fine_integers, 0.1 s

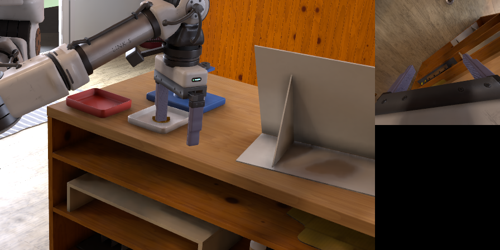R 438 -366 178, 0 0 -100, 0 100 0, 110. Base. Camera -88 -1275 608, 48 79 -38, 87 -49 7
43823,-36638,17751,-4,-31413,1,11000,0,0,0

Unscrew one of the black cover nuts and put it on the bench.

43788,-36670,17761,-1,-31414,-2,11000,346,2284,-236
